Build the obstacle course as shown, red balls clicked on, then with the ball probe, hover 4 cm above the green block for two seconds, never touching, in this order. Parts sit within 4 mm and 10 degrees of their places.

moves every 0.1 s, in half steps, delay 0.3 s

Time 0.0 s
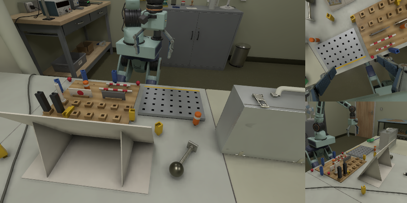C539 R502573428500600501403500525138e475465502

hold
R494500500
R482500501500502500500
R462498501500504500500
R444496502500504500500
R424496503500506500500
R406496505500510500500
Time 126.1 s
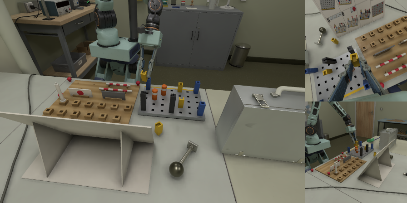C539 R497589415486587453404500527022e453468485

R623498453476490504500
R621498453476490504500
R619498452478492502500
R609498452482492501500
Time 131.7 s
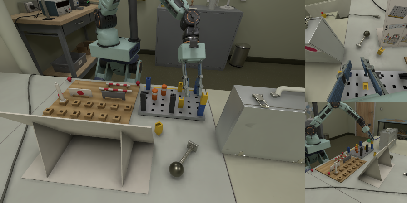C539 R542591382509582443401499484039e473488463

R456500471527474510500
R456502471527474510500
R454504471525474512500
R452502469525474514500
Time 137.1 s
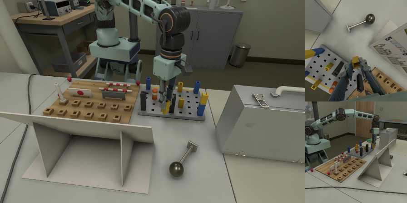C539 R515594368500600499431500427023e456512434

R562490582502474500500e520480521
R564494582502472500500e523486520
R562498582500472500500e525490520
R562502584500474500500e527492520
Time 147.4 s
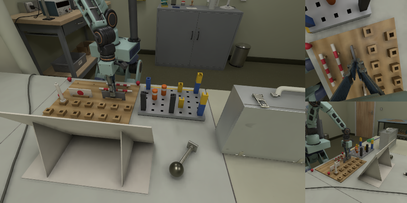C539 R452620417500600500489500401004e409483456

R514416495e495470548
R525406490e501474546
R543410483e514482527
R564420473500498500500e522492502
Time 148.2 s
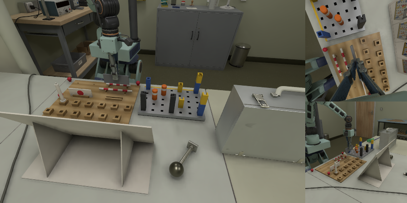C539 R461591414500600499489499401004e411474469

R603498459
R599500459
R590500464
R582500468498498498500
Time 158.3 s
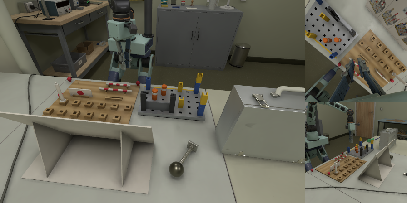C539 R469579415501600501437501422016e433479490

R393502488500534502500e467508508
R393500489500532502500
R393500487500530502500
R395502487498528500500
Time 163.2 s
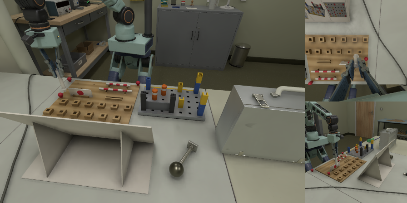C539 R399586408500600499401500483014e411488490

R601488533502492498500
R601494533502492498500
R601498533502492498500
R601498533500490500500
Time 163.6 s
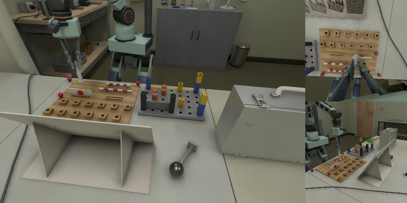C539 R420580415500600499403499478014e420479497

R601500533500490500500
R601500533502492498500
R601500533502492498500
R603500533500492498500
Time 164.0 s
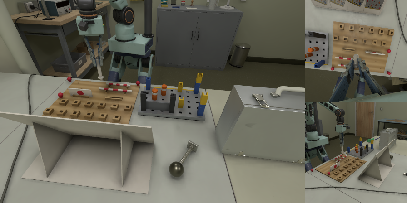C539 R441579422500600499404499471014e429473502

R603500533500492500500e526492506
R601500533502492500500
R598500531502494498500
R598500531500494498500
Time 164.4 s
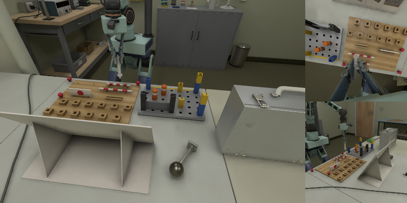C539 R463579429500600499406500466014e438470505

R588500530500494498500
R578500527
R562500520500498498500
R547504515500498500500
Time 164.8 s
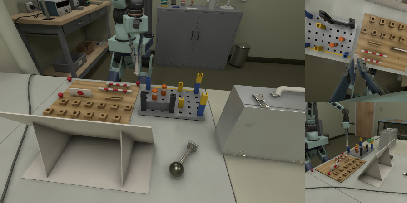C539 R482579436500600500408500462014e443469504

R525510508
R508516501
R498514498
R498510498
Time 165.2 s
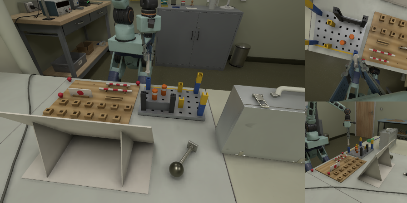C539 R497580441500600500409500460014e448469502

R500504500
hold
R500500500
hold
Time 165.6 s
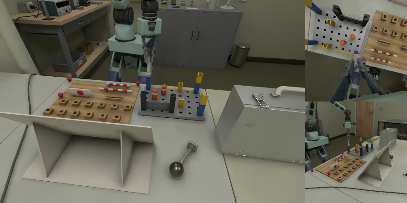C539 R497582440500600500409500460014e448470501

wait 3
R500504500502500498500
R500508498
R498510498
R500510500
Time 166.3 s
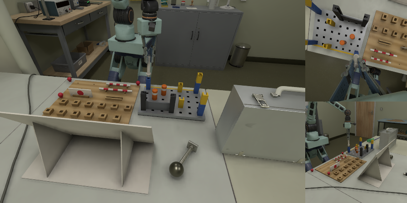C539 R497583441500600500409500460014e448470501

R500512500
R500512500500498500500
R500512500
R500512500
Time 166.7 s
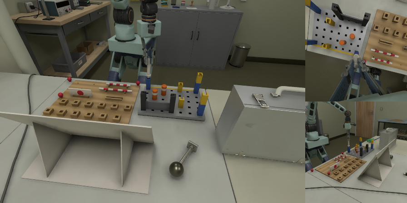C539 R497585440501600501409501460014e447471499

R500512500
R500510500
R500510500
R500510500
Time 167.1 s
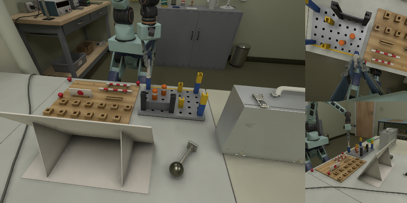C539 R497588440501600501409501459014e447472497

R500500500
hold
hold
hold
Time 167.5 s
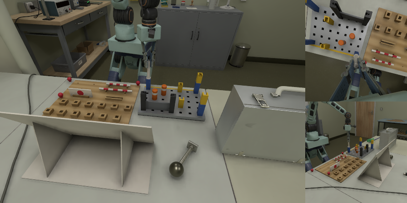C539 R497589440501600500409501459014e448472497

hold
hold
R500500500500500500514
R500500500500500500511
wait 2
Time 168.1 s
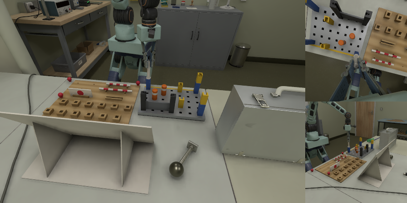C539 R497589440501600501409501459014e448472497

hold
R500494500
R500482500
R496464498
R492448495500496500500
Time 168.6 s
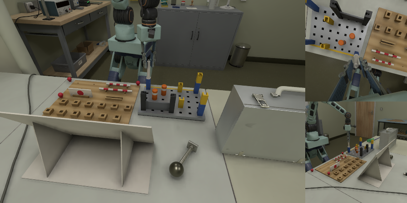C539 R497589440501600501409501459025e448472497

R471444482500492500500
R443450464500486500500
R422466451502482500500
R414482446500478502500
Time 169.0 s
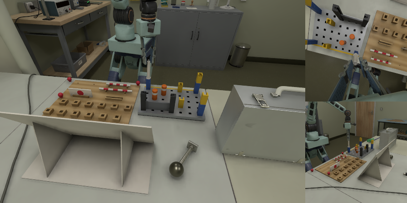C539 R496582440501600500409501458025e447470501

R410494444500474502500
R408498446500474502500
R404500453500472502500
R401500461498470502503e451518487
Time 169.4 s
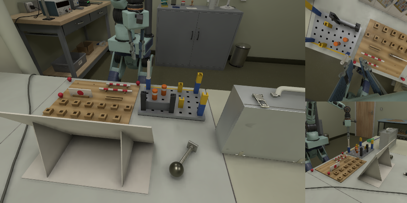C539 R483574432501600501414502448025e442470502

R398500471498470500500
R396500479500470500500
R395500491500468502500
R396502499500468502500
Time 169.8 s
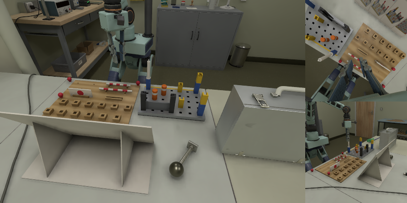C539 R461573420500600501429501430027e432474498

R394504507498468502500
R395512513498468502500
R403528517500470502500
R413550516500472502500
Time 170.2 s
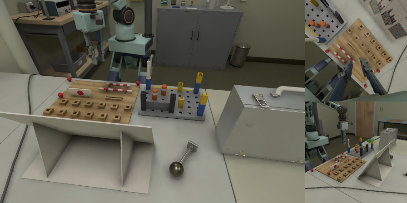C539 R441573417501600501445501417028e423476499

R429570511500474502500e450530498
R446584508500476500500
R466588504500480500500
R480582503500484502500
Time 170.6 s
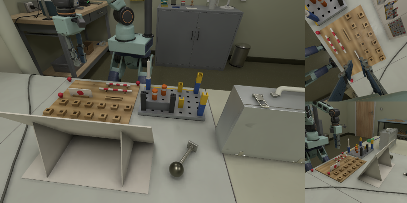C539 R417580420500600500468500405028e414479503

R490570503498488502500
R494558502498490502500
R498542500
R500528498500498500500
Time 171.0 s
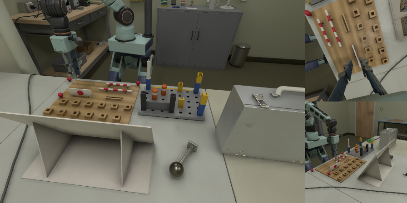C539 R408598422501600501483501401028e404487499

R500518500
R500510500
R500506500
hold
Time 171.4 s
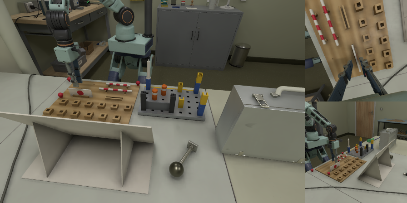C539 R408608422500600500488500401028e402491496

hold
hold
R500508500500498500500
R500516500
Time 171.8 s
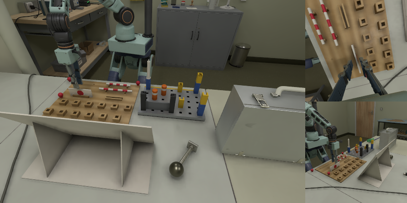C539 R408609422500600500488500401028e402491495

R500528500500498500500
R498534498
R500534498
R500530500
R500522502
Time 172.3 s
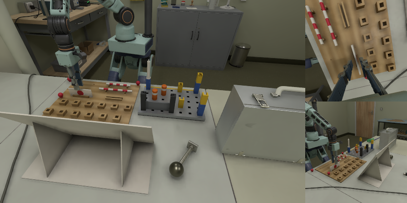C539 R408612422500600500489500401028e401493494

R500514500
hold
hold
R500500500500500500471
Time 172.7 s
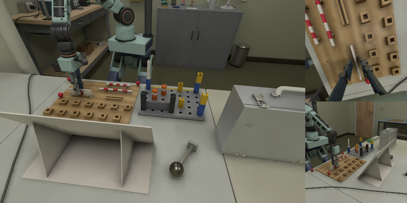C539 R407619422500600500489500401028e400496491

hold
hold
hold
hold
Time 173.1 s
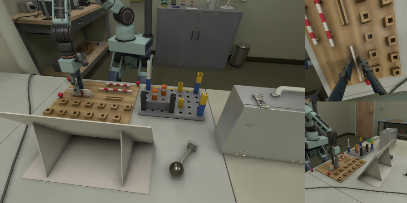C539 R407620422500600500489500401026e400496491

hold
hold
hold
R500488500
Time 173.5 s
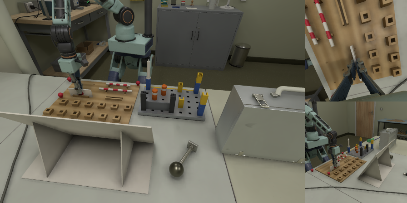C539 R407620422500600500489500401005e400496491

R500474500
R500454500
R504438498e506474524
R516420497e514468527
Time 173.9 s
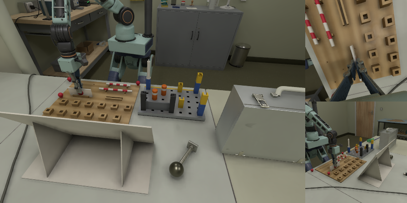C539 R408618422500600500489500401004e400496491

R530412492
R549416489
R569424481
R583442478
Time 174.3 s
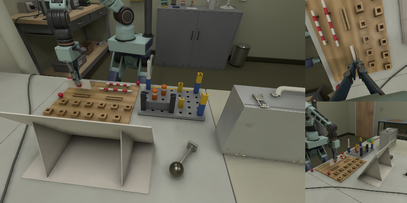C539 R410604421500600500489500401004e402490496

R593458475
R598470473
R602480471
R602490473e534508464
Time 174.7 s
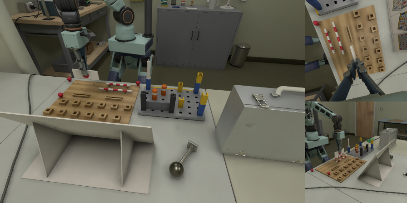C539 R425589417500600500489500401004e411484497

R602496473e531512460
R602498473e537514457
R602500471498498498500e541516457
R602502471e545520457
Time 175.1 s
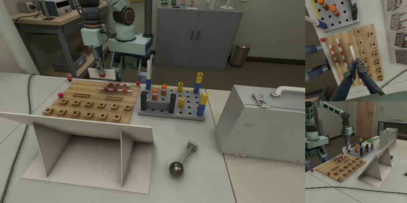C539 R447585411500600501489501401004e420484490

R602500473e549522456
R604500473e553524456
R602498473e557528456
R600500471e559530460
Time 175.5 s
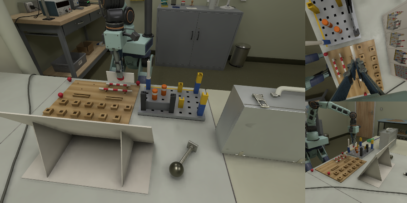C539 R469585405500600500490500400004e429487480

R598500473e561532462
R591500478e560532468
R579500480e554530474
R561500482e545526479
